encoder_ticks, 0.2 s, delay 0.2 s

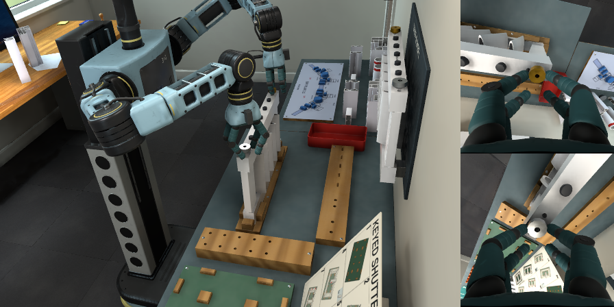R joints 109 53 -94 108 -80 98 -161, 454 -217 254, 5 -6 -100, 80 60 0, 26, tips 19 -21 131, 19 21 131, -19 21 131, -19 -21 131. L joints 127 39 -114 107 -68 81 160, 458 144 254, 9 1 -100, -17 99 0, 22, tips 19 19 131, 19 -20 131, -19 -19 131, -19 18 131. Torso joints 655. Base. Camera 733 -1052 834, -30 77 -56, 95 30 -10
3287,2648,981,3279,1135,3168,215,26,19,-21,131,19,21,131,-19,21,131,-19,-21,131,3490,2495,746,3260,1273,2974,3866,22,19,19,131,19,-20,131,-19,-19,131,-19,18,131,655,0,0,2048

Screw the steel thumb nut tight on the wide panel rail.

3309,2646,955,3281,1174,3188,753,7,19,-4,124,19,-4,120,-19,-3,121,-19,4,121,3428,2517,819,3262,1262,2984,3346,4,19,3,124,19,5,121,-19,4,121,-19,-5,121,655,0,0,2048
